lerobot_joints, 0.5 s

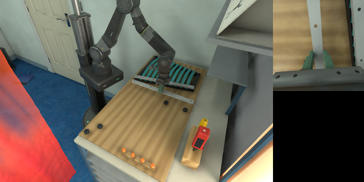R joints -19 42 83 0 55 2, 571 111 67, 0 0 -100, -30 95 0, 25. Torso joints 484. Base. Camera 1010 -538 745, -53 52 -67, 69 72 1
{"j1.pos": -19.4, "j2.pos": 42.0, "j3.pos": 82.7, "j4.pos": 0.2, "j5.pos": 55.3, "j6.pos": 1.6, "grip.pos": 23, "t1.pos": 483.9, "forward.pos": 0.0, "left.pos": 0.0, "turn_left.pos": 0.0}

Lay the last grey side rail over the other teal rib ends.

{"j1.pos": -29.7, "j2.pos": 37.4, "j3.pos": 81.9, "j4.pos": 0.0, "j5.pos": 60.7, "j6.pos": 14.7, "grip.pos": 0, "t1.pos": 483.9, "forward.pos": 0.0, "left.pos": -0.1, "turn_left.pos": 0.0}
